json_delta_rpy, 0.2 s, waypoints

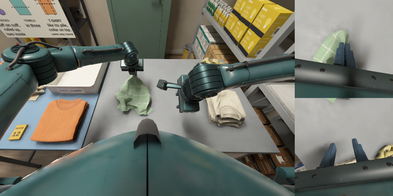R 379 -124 970, 42 1 -91, 91 1 42, 40. L 636 74 885, 42 0 -91, -1 -100 0, 2. Base. Head 0 53. Camera 104 0 1345, 61 0 -79, 0 -100 0

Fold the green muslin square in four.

{"left": {"position": {"x": 1.0, "y": 0.0, "z": -2.0}, "rotation": {"roll": -0.1, "pitch": 0.0, "yaw": 0.0}, "grip": 0.00}, "base": {"forward": -0.2, "left": 0.0, "turn_left": 0.0}}
